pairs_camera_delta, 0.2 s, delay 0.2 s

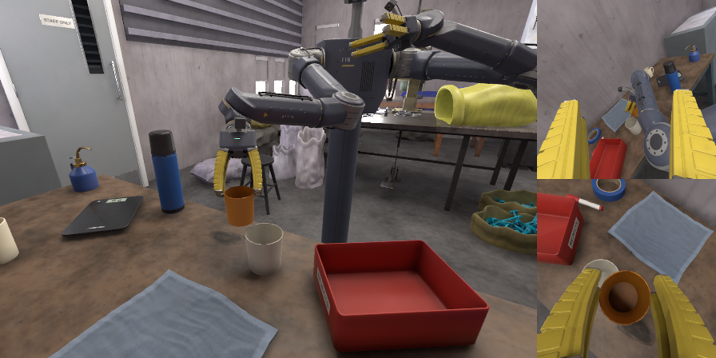R -70 31 605, 4 94 -33, -100 3 -5, 70. L 275 -402 729, -92 28 -29, -29 1 96, 110. Camera 444, -2 -93 -37

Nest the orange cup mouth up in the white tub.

R: position x=+46 y=+2 z=-4 rotation rx=-0.3 ry=-3.1 rz=-1.6 grip=-4 | L: position x=+0 y=+0 z=+0 grip=+1
